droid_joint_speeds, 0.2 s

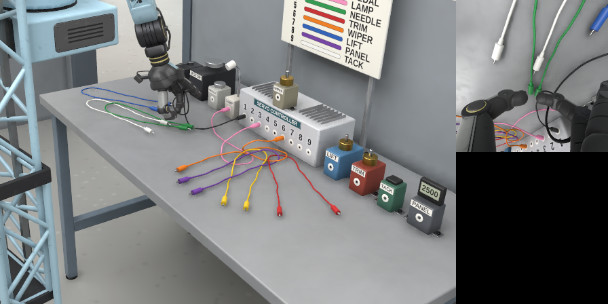R joints -42 73 -16 98 -8 8 20, 650 235 50, 19 -21 -96, 90 43 8, 14, tips 0 -20 158, 30 125 157, 0 18 160, -30 124 157. Torso joints 805. Camera -596 -1159 866, 65 61 -45, 70 -72 4

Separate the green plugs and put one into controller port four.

[-0.03, 0.02, -0.03, 0.02, 0.01, -0.08, 0.03, 0.91, 0.000, 0.000, 0.000, 0.000, 0.000, 0.000, 0.000, 0.000, 0.000, 0.000, 0.000, 0.000, 0.000]
